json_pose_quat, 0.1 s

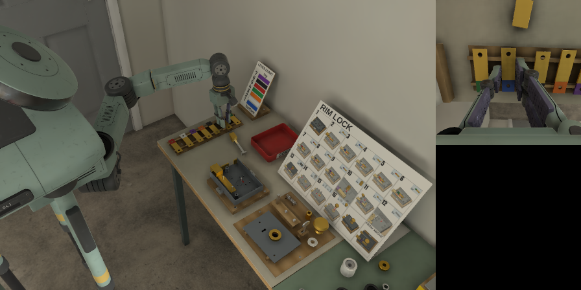R 782 95 28, -1 -12 -99, -100 8 0, 21. Base. Camera 21 -814 1106, 43 55 -72, 77 -63 -1
{"arm": {"position": [0.782, 0.095, 0.028], "rotation": [0.043, 0.676, -0.735, 0.041], "gripper": 0.021}, "base": [0.000, 0.000, 0.000]}

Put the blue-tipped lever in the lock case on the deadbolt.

{"arm": {"position": [0.783, 0.095, 0.032], "rotation": [0.043, 0.676, -0.734, 0.041], "gripper": 0.012}}
